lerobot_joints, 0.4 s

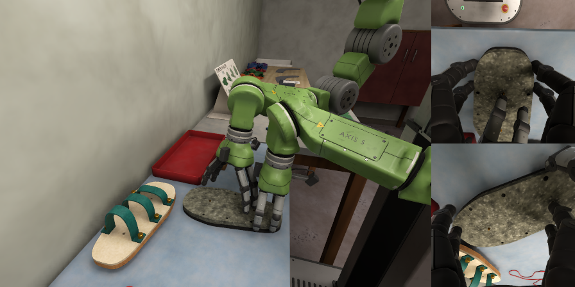R joints -43 -14 41 75 146 113 36, 375 96 828, 9 15 -98, -87 49 0, 126, tips 18 -74 147, 18 72 147, -18 74 147, -18 -74 147. L joints -24 -42 29 111 39 -118 -26, 271 118 807, 5 0 -100, 1 100 0, 70, tips 19 44 146, 18 -41 147, -18 -50 148, -18 52 147. Torso joints 759. Base. Camera 285 569 1224, 23 -85 -47, -96 -27 2
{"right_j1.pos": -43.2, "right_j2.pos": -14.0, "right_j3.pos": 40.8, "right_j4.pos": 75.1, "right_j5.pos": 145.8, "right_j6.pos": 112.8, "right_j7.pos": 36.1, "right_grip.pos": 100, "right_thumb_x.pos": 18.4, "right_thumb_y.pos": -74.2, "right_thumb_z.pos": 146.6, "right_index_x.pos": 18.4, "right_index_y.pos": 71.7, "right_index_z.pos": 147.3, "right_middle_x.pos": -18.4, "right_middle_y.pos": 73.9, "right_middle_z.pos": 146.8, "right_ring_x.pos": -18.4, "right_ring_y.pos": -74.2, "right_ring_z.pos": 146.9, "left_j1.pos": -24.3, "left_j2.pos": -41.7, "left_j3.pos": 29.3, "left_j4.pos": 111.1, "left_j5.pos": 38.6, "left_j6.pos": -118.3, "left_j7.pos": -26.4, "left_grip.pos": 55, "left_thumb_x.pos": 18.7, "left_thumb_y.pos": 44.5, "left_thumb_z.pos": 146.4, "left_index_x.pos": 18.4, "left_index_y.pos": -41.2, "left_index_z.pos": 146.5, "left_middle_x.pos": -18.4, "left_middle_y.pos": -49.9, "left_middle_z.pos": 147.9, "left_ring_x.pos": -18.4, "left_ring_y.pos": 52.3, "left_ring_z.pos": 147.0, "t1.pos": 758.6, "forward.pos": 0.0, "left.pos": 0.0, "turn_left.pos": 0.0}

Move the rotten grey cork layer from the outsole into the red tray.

{"right_j1.pos": -43.3, "right_j2.pos": -14.0, "right_j3.pos": 41.0, "right_j4.pos": 75.2, "right_j5.pos": 145.6, "right_j6.pos": 113.2, "right_j7.pos": 36.0, "right_grip.pos": 100, "right_thumb_x.pos": 18.0, "right_thumb_y.pos": -73.9, "right_thumb_z.pos": 146.9, "right_index_x.pos": 18.4, "right_index_y.pos": 73.9, "right_index_z.pos": 146.7, "right_middle_x.pos": -18.4, "right_middle_y.pos": 73.3, "right_middle_z.pos": 146.7, "right_ring_x.pos": -18.4, "right_ring_y.pos": -74.2, "right_ring_z.pos": 146.8, "left_j1.pos": -24.4, "left_j2.pos": -41.8, "left_j3.pos": 29.7, "left_j4.pos": 111.3, "left_j5.pos": 38.9, "left_j6.pos": -118.9, "left_j7.pos": -25.9, "left_grip.pos": 43, "left_thumb_x.pos": 18.5, "left_thumb_y.pos": 18.5, "left_thumb_z.pos": 141.6, "left_index_x.pos": 18.4, "left_index_y.pos": -0.7, "left_index_z.pos": 134.7, "left_middle_x.pos": -18.4, "left_middle_y.pos": -12.3, "left_middle_z.pos": 142.6, "left_ring_x.pos": -18.4, "left_ring_y.pos": 8.9, "left_ring_z.pos": 140.0, "t1.pos": 758.7, "forward.pos": 0.1, "left.pos": -0.2, "turn_left.pos": 0.0}
